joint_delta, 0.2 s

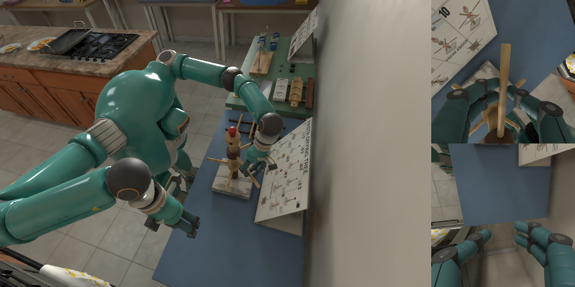R joints 133 109 -102 116 109 -92 33, 367 -401 379, 18 1 -98, 98 0 18, 34, tips 0 -26 146, 12 25 146, -12 25 147. L joints 101 13 -67 51 -78 91 -76, 484 -115 233, -20 -19 -96, -68 -68 28, 7, tips 0 13 145, 12 -11 147, -12 -12 146. Torso joints 478. Base. Camera 549 -512 902, -27 58 -77, 95 31 -10

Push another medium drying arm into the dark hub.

R500500500500500500500499t500500500i500500500m500499500 L498506500512500499506493t500490496i500508497m500507497
